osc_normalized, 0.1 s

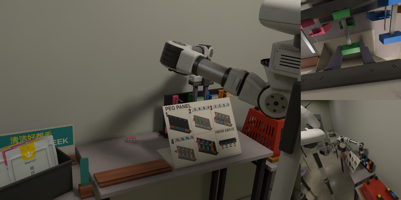R 712 -242 210, 0 0 -100, -29 -96 0, 41. Base. Camera -145 892 702, 68 -65 -34, -68 -73 4

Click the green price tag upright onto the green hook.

[0.015, -0.005, 0.000, 0.000, 0.000, 0.000, 0.44, 0.000, 0.000, 0.000]
